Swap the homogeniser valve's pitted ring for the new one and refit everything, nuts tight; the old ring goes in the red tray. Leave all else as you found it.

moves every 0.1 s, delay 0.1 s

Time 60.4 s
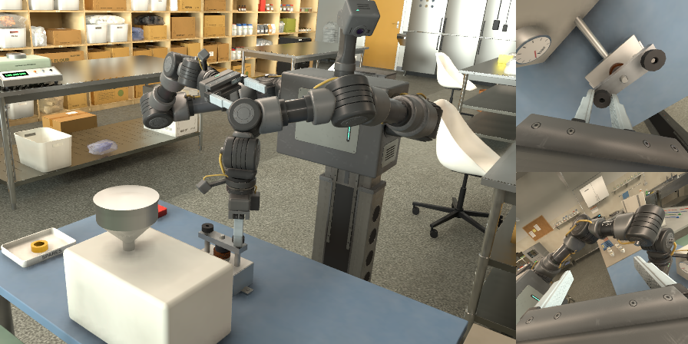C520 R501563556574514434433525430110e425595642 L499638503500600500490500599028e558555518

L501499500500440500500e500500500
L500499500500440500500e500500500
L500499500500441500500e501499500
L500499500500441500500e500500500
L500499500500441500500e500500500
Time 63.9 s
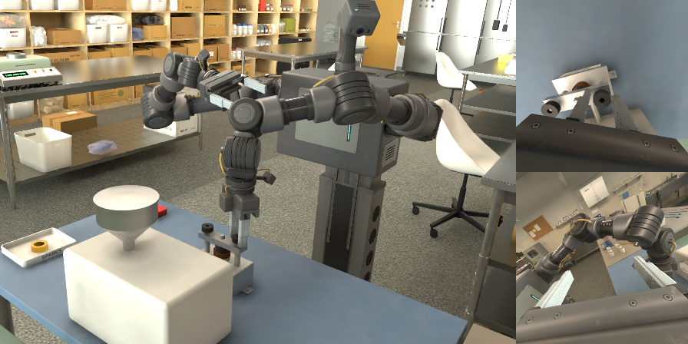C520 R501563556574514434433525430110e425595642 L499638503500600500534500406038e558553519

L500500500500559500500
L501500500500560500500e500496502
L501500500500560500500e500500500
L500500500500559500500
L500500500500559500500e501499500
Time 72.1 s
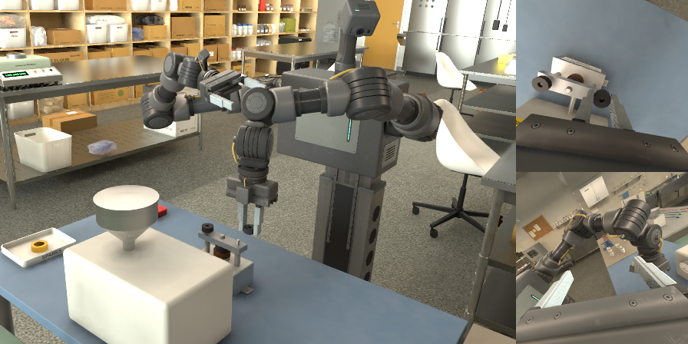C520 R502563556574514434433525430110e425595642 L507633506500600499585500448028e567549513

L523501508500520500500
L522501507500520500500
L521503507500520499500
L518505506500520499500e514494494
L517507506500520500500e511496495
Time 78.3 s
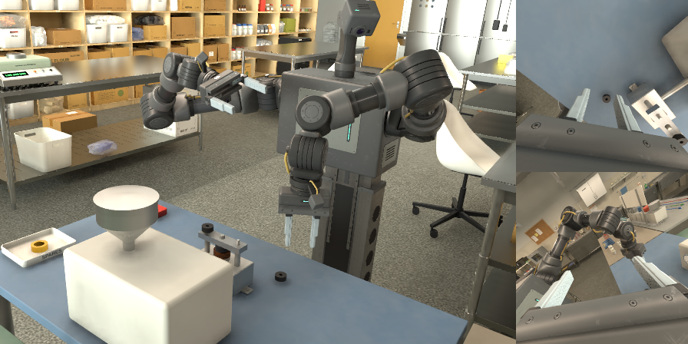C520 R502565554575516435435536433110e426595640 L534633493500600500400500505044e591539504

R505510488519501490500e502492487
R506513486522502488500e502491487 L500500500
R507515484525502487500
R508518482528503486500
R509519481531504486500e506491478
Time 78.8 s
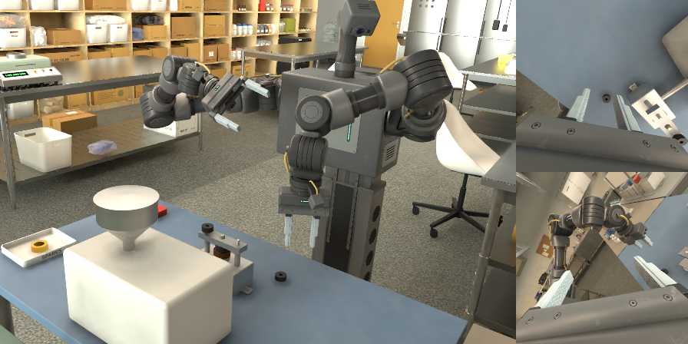C520 R505571547577523441444568454110e427593633 L534633493500600500400500505044e591539504

R511522481535505485500e506487478
R511524481537507485500e507487477
R511527481539509486500e509489476
R512528481541511487500e511487472
R511531481543513488500e512485473
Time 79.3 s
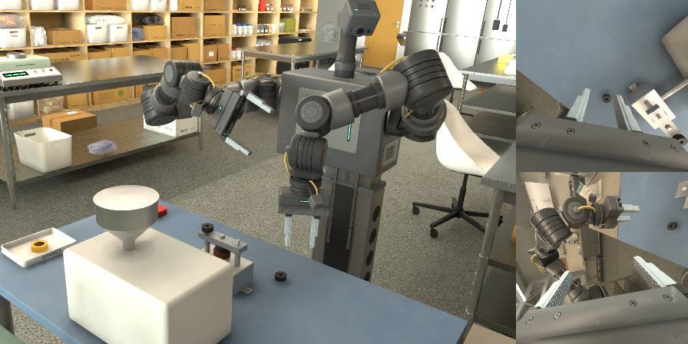C520 R510583537579538451462592511110e431588622 L534633493500600500400500505044e591539504

R511533482546515489500e514482472
R509534484546518490500e513482473
R507535485547521492500e515481473
R505534487546523494500e517479475
R502535488546526496500e519478475
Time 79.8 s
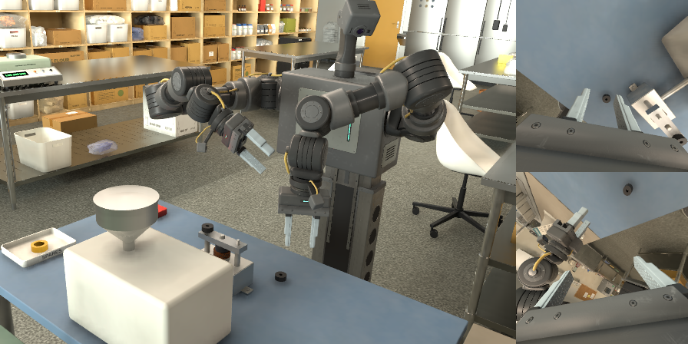C520 R515599529575557466491559580110e437580608 L534633493500600500400500505044e591538504

R499534489545529499500e520477475
R495533491544531501500e520480476
R492530492542533503500e522477477
R489528493540536504500e522478479
R485525493537538506500e523479480
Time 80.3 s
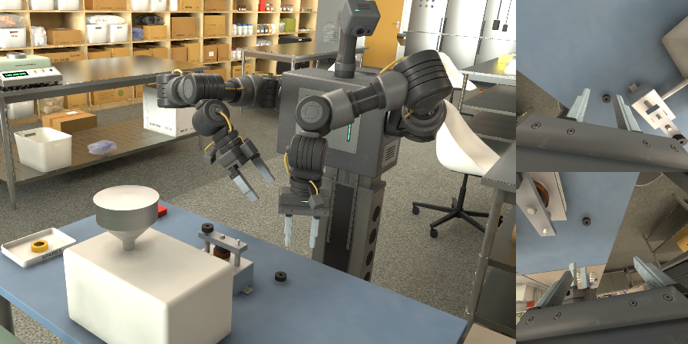C520 R513615524561577482540490591110e447570596 L534633493500600500400500505044e591539504

R482522494534540508500e523480482
R479517494531540509500e525477483
R478513495527540510500e524479485
R476509496524541511500e523481487
R475506497521541511500e522483488
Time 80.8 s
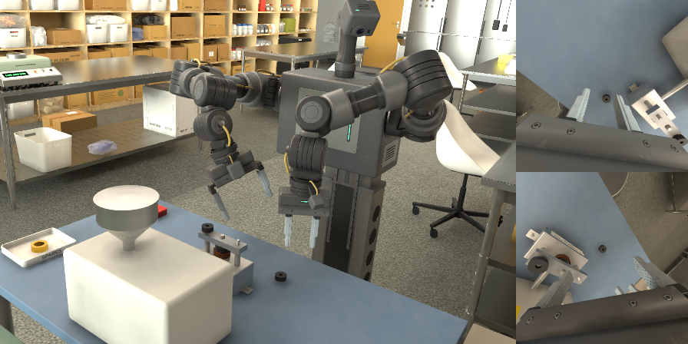C520 R503625521541591493588463531110e459559588 L534633493500600500400500505044e591539504

R475502496518540511500e522483490
R476498496514538511500e522483490
R476495496512537512500e522484492
R477494497509534511500e519487493
R479492497507532510500e518488494
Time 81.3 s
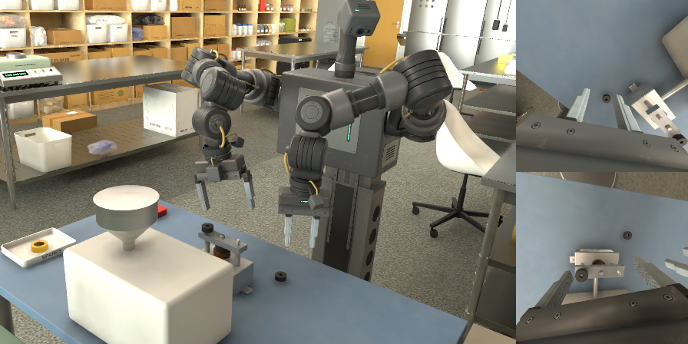C520 R491625519520598498590481461110e470551583 L534633493500600500400500505044e591539504

R480491497505529509500e516489495
R483490498504526508500e515490496
R485490498503522507500e513493497
R488491498502519507500e512493498
R490492498501516506500
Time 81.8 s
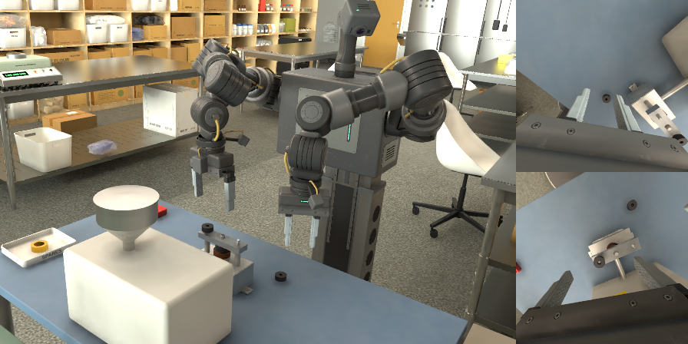C520 R482620518506600500565496424110e477546580 L534633493500600500400500505044e591539504

R492494499500512504500
R495496500500508502500
R496498500
R499499500500501501500
hold
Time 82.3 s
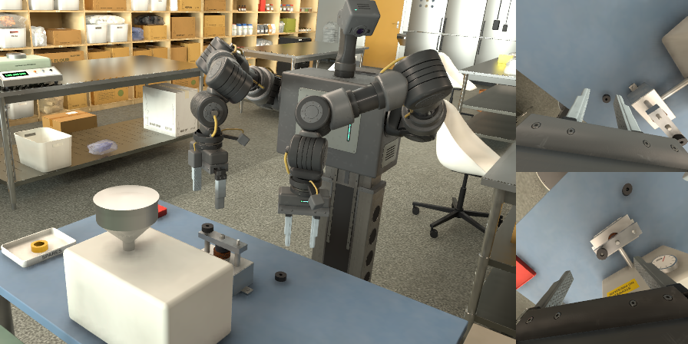C520 R479618518501600500553500415110e480545579 L534633493500600500400500505044e591539504

hold
hold
R500507500500500500460e498500501
R500516500500500500460e495504501
R500523500500500500460e492512499
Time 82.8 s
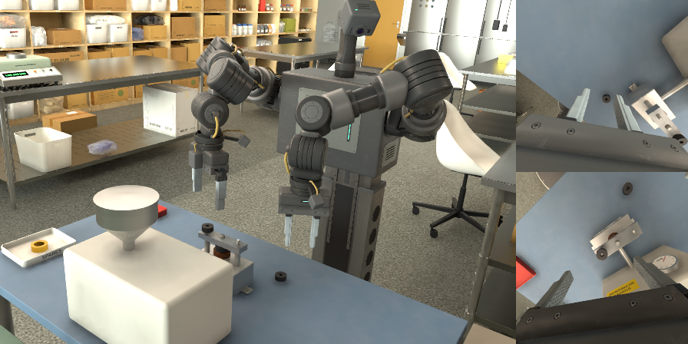C520 R479619517500600500553500415110e480545579 L534633493500600500400500505044e591538504

R500526500e490519498
R500528500500500500460e491520497
R500528500500500500469e491523497
R500524500e493519497
R500519500e495515498
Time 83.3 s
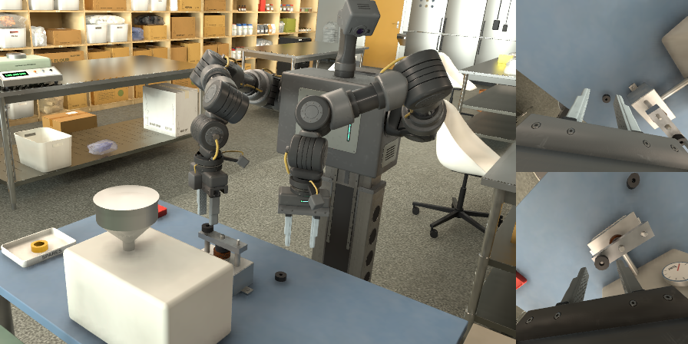C520 R479632517500600500553500415049e476553578 L534633493500600500400500505044e591538504

R500516500e496512499
R500514501
R500508500
R500504500
hold
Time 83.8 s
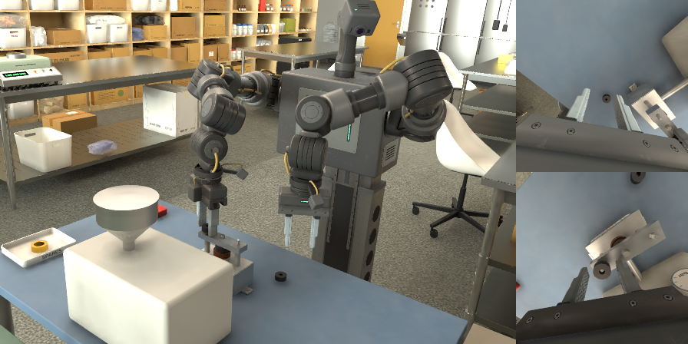C520 R479639517500600500553500415049e474559578 L534633493500600500400500505044e591539504

R500500501500500500470
hold
hold
hold
R500499500
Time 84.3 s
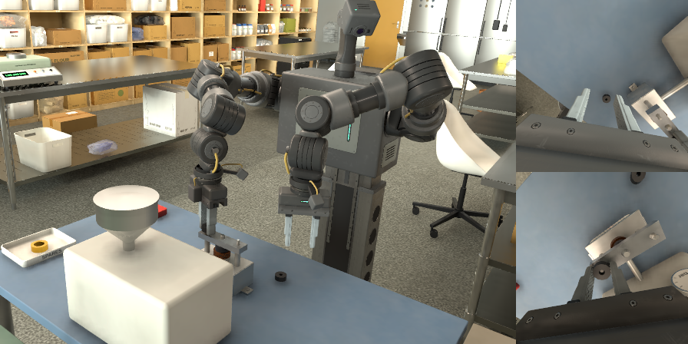C520 R479639517500600500553500415029e474559578 L534633493500600500400500505044e591539504

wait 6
R500498500
hold
hold
R500498500500478500500
R500498500500456500500
R500498500500441500500
R500498500500440500500e505485502
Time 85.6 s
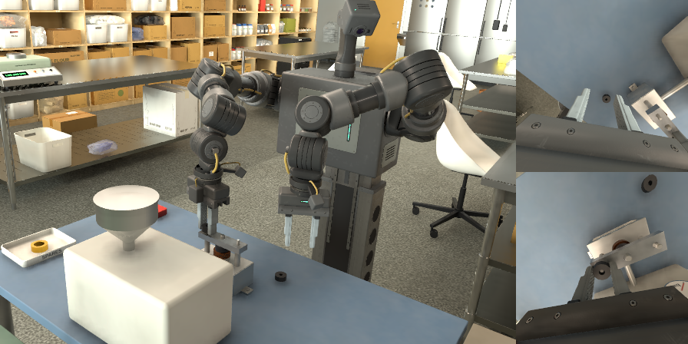C520 R479639517500600500573500432028e475558578 L534633493500600500400500505044e591538504

R500498500500440500500
R500498500499441500500
R500498500499440500500
R500498500500441500500
R499498500500441500500e503495500
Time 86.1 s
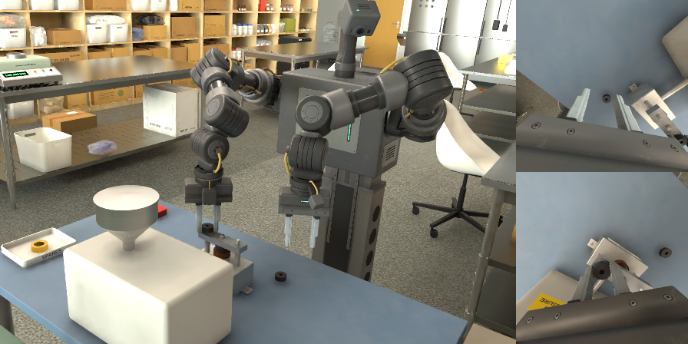C520 R480639517500600500596500527028e477551578 L534633493500600500400500505044e591539504

R499498500500441500500e500498501
R499498500500441500500
R499498500500441500500e501499500
R499498500500440500500e500500500
R499498500500441500500e499501500
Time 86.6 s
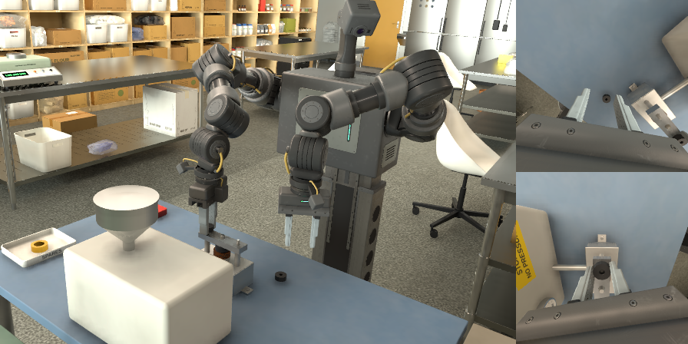C520 R480639517500600500529500596028e478549579 L534633493500600500400500505044e591539504

R499498499500441500500e501499500
R499498499500441500500e500501500
R499498499500441500500
R499498499500440500500e500500500
R499498499500440500500
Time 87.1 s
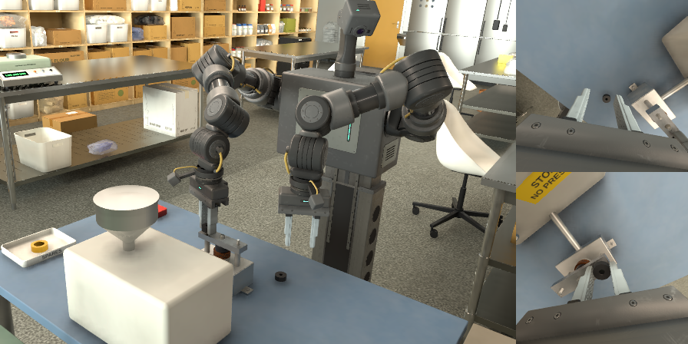C520 R480639518500600500435500576028e478550579 L534633493500600500400500505044e591539504

R499498499500440500500e500501500
R499498499500441500500e500501500
R499498499499441500500e498501500
R499498499499441500500e500498500
R500498499499441500500e500499500
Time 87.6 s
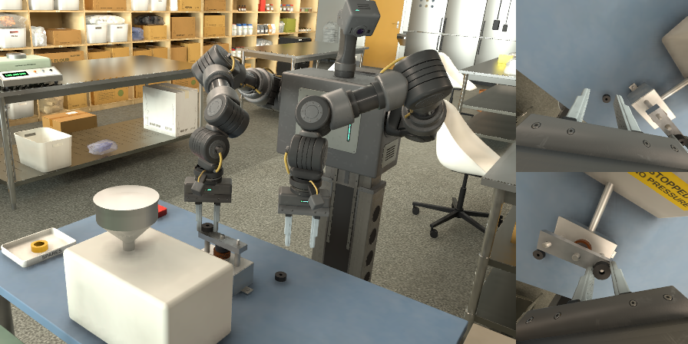C520 R479639518500600500401500485028e478550579 L534633493500600500400500505044e591539504

R500498499500440500500e500499501
R500498499500440499500e500500500
R500498499500441499500e500500500
R500498499500441499500
R500498499500441499500
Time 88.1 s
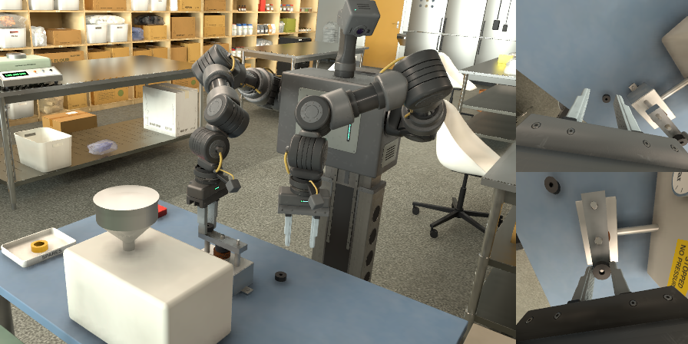C520 R479639518500600500460500408028e478550579 L534633493500600500400500505044e591539504

R500498499500440500500
R500498499500440500500
R500498499500444500500
R500498500500463500500
R500498500500484500500
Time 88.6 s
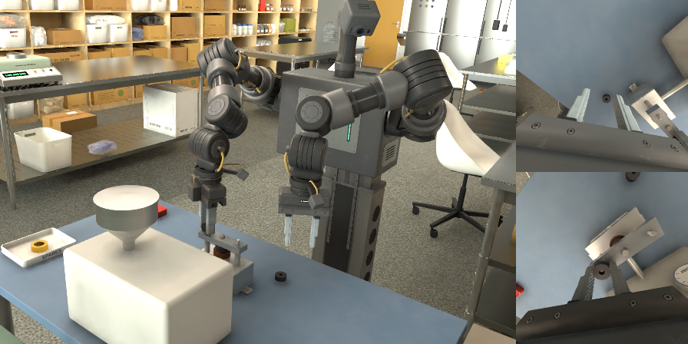C520 R479639517500600500555500416028e481544579 L534633493500600500400500505044e591539504

hold
R500498500500500500500
hold
R500498500500500500510
hold
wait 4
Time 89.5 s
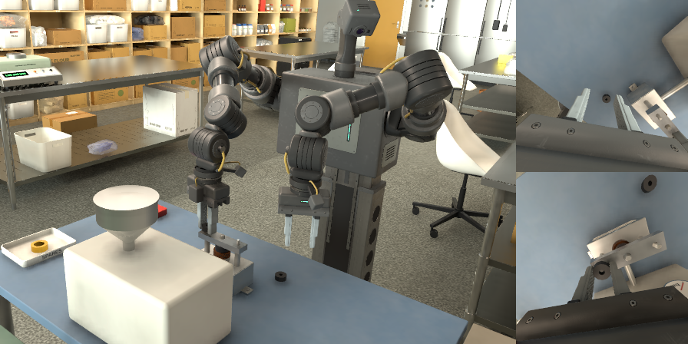C520 R479639517500600500567500425028e482543579 L534633493500600500400500505044e591539504

hold
hold
R500501501500512500500
R500501500500533500500
R500501500500551500500
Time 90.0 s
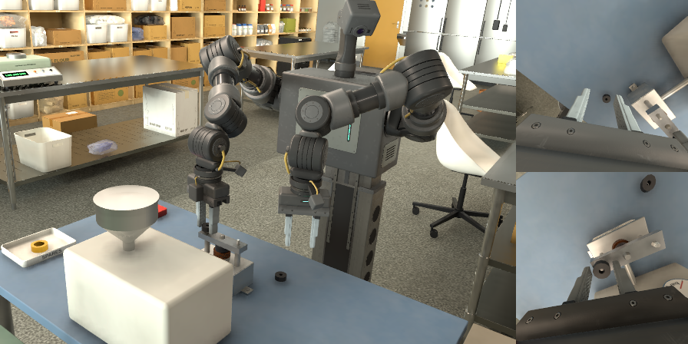C520 R479638517500600500563500422038e482543579 L534633493500600500400500505044e591539504

R500500500500558500500
R500500500500559500500e490517498
R501500500500560500500
R500500501500560500500
R500500501500559500500
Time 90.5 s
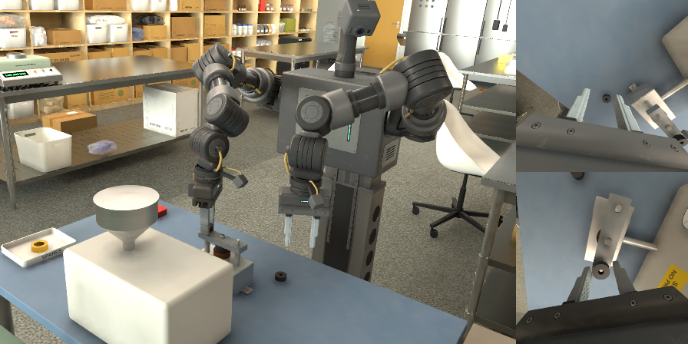C520 R479639517500600500474500403038e477550579 L534633493500600500400500505044e591539504

R500500500500559500500
R500500500500559500500e498511497
R500500500500559500500e499504499
R500499500500560500500e501500499
R500499500500560500500e501499500
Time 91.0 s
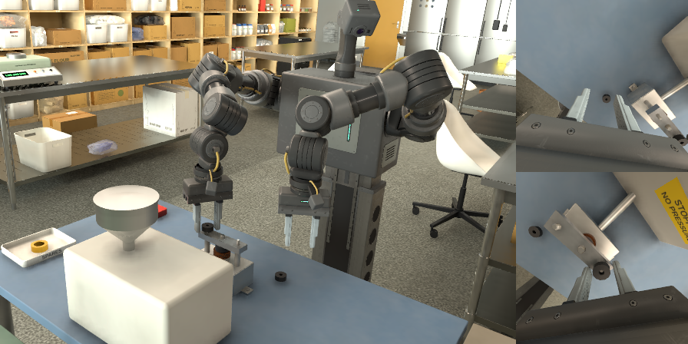C520 R479639517500600500405500469038e475555578 L534633493500600500400500505044e591539504

R500500501500560500500e501500499
R500500500500560500500e500500500
R500500500500560500500e500502499
R500500500500559500500e500500500
R500500501500559500500e501499499
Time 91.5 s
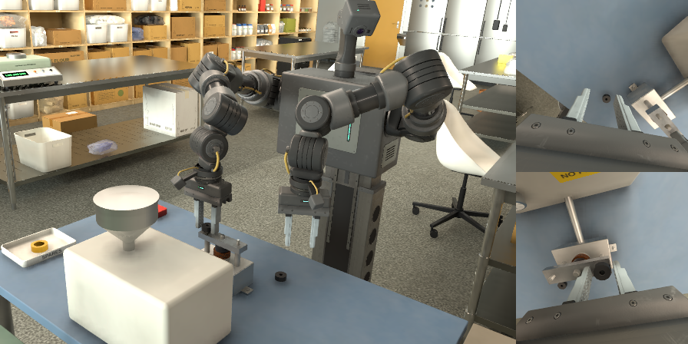C520 R479639517500600500424500565038e475555578 L534633493500600500400500505044e591539504

R500499500500559500500e501497500
R501499500500559500500e501499500
R500499500500559500500e500500500
R500500501500559500500e500502499
R500500500500559500500e500500500
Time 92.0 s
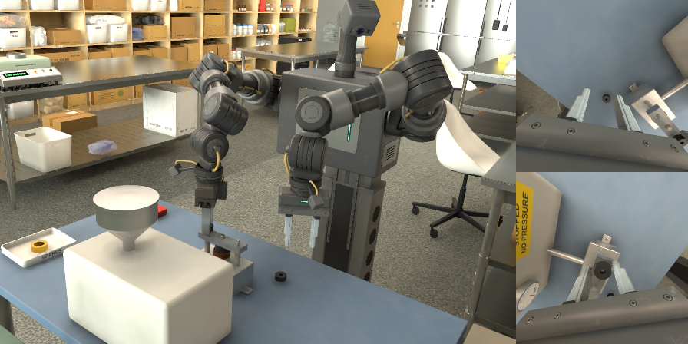C520 R479638517500600500514500599038e476555578 L534633493500600500400500505044e591539504

R500500500500559500500e501499500
R500500500500559500500e500500500
R500500501500560500500e500500500
R500500501500560500500e500500500
R500500500500559500500e501499500
